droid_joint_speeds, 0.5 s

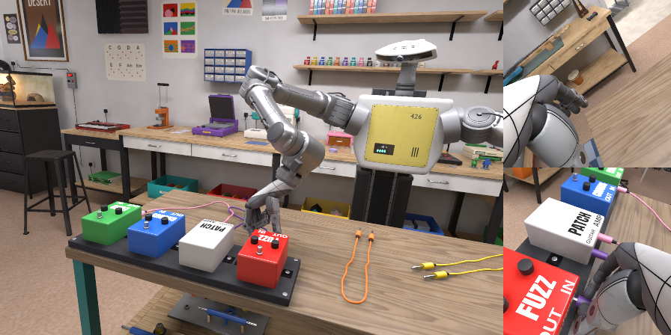R joints 92 62 -103 85 -105 72 -34, 697 -338 41, 34 22 -92, -1 -97 -23, 0, tips 18 40 123, 19 62 124, 7 49 67, -11 47 60. L joints 45 76 -8 127 75 -99 51, 558 377 287, 0 0 -100, -100 0 0, 104, tips 9 10 133, 25 -112 135, 6 -113 135, -11 -113 131. Torso joints 664. Base. Camera 1285 -189 382, -92 -30 -26, -32 95 5

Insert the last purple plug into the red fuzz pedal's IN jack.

[-0.01, -0.03, 0.01, -0.06, 0.01, 0.00, -0.03, 1.00, 0.000, 0.000, 0.000, 0.000, 0.000, 0.000, 0.000, 0.000, 0.000, 0.000, 0.000, 0.000, 0.00, 0.00, 0.00, 0.00, 0.00, 0.00, 0.00, 0.00, 0.000, 0.000, 0.000, 0.000, 0.000, 0.000, 0.000, 0.000, 0.000, 0.000, 0.000, 0.000, 0.000, 0.000, 0.000, 0.000]
